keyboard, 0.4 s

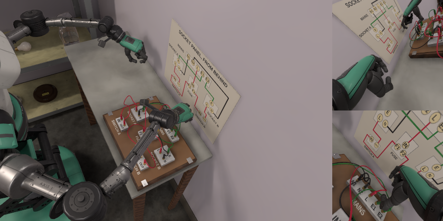R 137 812 527, 17 98 13, 64 -21 74, 37, tips 18 11 111, 15 83 114, 7 44 75, -10 41 66, -21 39 59. L -48 793 822, 29 95 -8, -91 30 27, 5, tips 17 -32 106, 18 -62 107, 6 -44 74, -10 -40 66, -21 -39 59. Base. Camera 900, 8 82 57, 99 -10 0

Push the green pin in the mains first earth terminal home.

R> r13 z15 thumb -1 -3 0 B 0 0 -0.1
